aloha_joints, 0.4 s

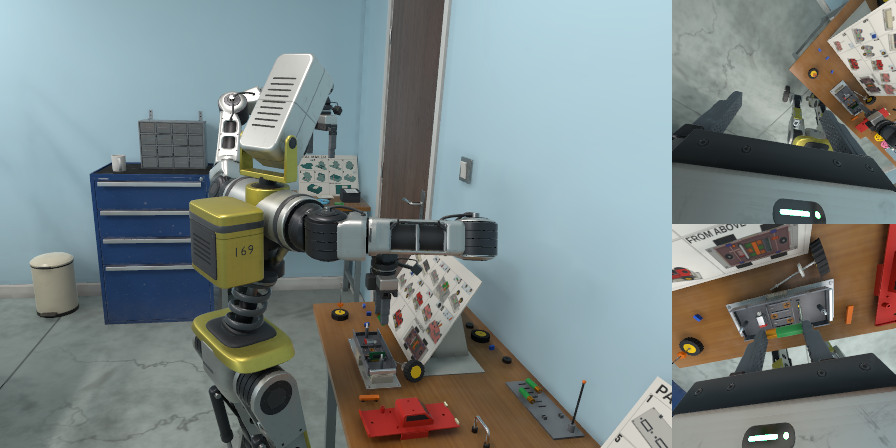R joints 93 43 -111 131 -101 75 -62, 305 -136 151, 1 -1 -100, -48 -88 0, 49. L joints -23 141 40 78 135 -103 21, 420 313 519, 0 0 -100, 0 -100 0, 110. Torso joints 461. Base. Camera -521 -960 721, 60 75 -27, 79 -62 4
[-0.398, 2.459, 0.696, 1.361, 2.348, -1.796, 0.373, 1.00, 1.618, 0.750, -1.929, 2.290, -1.771, 1.312, -1.078, 0.45, 0.461, 0.000, 0.000, 0.000]

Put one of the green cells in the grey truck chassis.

[-0.398, 2.459, 0.696, 1.361, 2.348, -1.796, 0.373, 1.00, 1.442, 0.661, -2.014, 2.191, -1.982, 1.219, -1.011, 0.35, 0.461, 0.000, 0.000, 0.000]
